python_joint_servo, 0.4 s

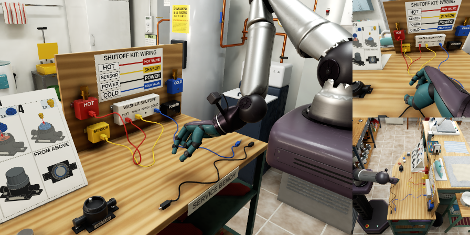R joints 29 64 38 143 -2 -62 9, 389 153 101, 18 61 -77, 96 -28 0, 15, tips 14 26 125, 15 68 125, 7 44 74, -10 40 66, -21 39 60. Torso joints 824. Base. Camera -41 624 467, 64 -68 -37, -72 -69 2
arm.servo_j([0.503, 1.114, 0.656, 2.504, -0.040, -1.090, 0.157])
arm.gripper.move(0.015)
arm.move_thumb(0.014, 0.026, 0.125)
arm.move_index(0.015, 0.068, 0.125)
arm.move_middle(0.007, 0.044, 0.074)
arm.move_ring(-0.010, 0.040, 0.066)
arm.move_little(-0.021, 0.039, 0.060)
torso.move(0.824)
base.move(0.000, 0.000, 0.000)

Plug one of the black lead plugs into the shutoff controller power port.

arm.servo_j([0.349, 1.346, 0.561, 2.438, -0.250, -1.121, 0.049])
arm.move_thumb(0.014, 0.025, 0.124)
arm.move_index(0.015, 0.069, 0.125)
arm.move_middle(0.006, 0.044, 0.074)
arm.move_ring(-0.010, 0.041, 0.066)
